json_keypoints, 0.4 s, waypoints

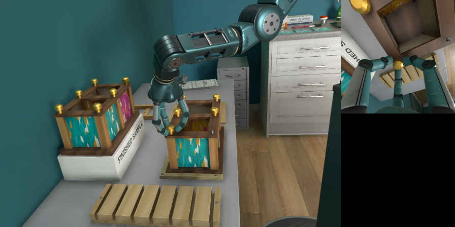R 140 499 155, -1 0 -100, -100 -1 1, 26, tips 0 -23 152, 18 10 151, -18 11 152. Base. Camera -560 735 525, 86 -30 -40, -37 -92 -11
{"arm": {"points": [141.0, 499.1, 274.6, 163.3, 499.1, 154.4, 116.9, 498.9, 154.8], "thumb": [0.0, -22.7, 152.0], "index": [17.8, 10.3, 150.6], "middle": [-18.3, 10.6, 152.1]}, "base": [0.0, 0.0, 0.000]}

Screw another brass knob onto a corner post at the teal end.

{"arm": {"points": [140.9, 497.9, 275.5, 153.6, 514.4, 155.3, 127.7, 479.3, 155.6], "thumb": [0.0, -18.0, 153.0], "index": [16.8, 10.3, 152.5], "middle": [-15.3, 8.6, 153.1]}}
